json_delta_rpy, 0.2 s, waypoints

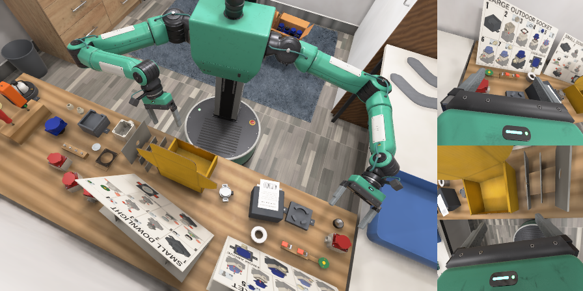R 497 -147 164, 31 34 -89, -10 -92 -39, 110. L 681 556 186, 85 -40 -35, -35 -91 21, 110. Base. Camera 965 154 964, -47 -8 -88, -26 97 5

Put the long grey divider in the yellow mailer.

{"right": {"position": {"x": 21.1, "y": -8.8, "z": 5.7}, "rotation": {"roll": -12.2, "pitch": -6.9, "yaw": -1.5}}, "left": {"position": {"x": 0.0, "y": -0.2, "z": -0.2}}}
